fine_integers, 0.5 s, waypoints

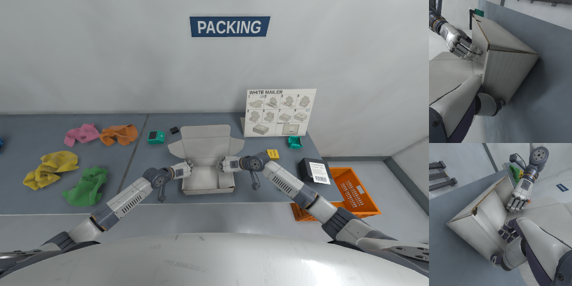R 477 -72 859, 41 6 -91, -7 100 3, 49, tips 15 17 124, 21 84 125, 4 78 125, -12 75 121, -28 77 109. L 486 164 830, 63 10 -77, -10 99 5, 4, tips 14 -45 123, 20 -64 124, 4 -64 124, -12 -64 121, -27 -65 109. Base. Head 0 53. Camera 123 -1 1557, 60 0 -80, 0 -100 0
47661,-7232,85851,-884,27159,626,4892,1512,1715,12412,2098,8369,12518,388,7846,12498,-1235,7504,12146,-2755,7720,10944,48626,16369,82987,-987,24546,1084,438,1412,-4498,12333,2044,-6430,12419,405,-6442,12450,-1202,-6440,12145,-2750,-6469,10894,0,0,0,-25,9243

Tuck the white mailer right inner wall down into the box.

48829,-8282,84119,-666,25147,260,4498,1508,2249,12414,2092,8429,12521,389,8037,12496,-1233,6536,12145,-2765,6914,10943,48631,16405,82709,-910,24507,991,0,1400,-6532,11375,1998,-5707,12151,433,-5817,12173,-1229,-6088,12035,-2762,-6505,10897,0,-3,-1,-54,9242
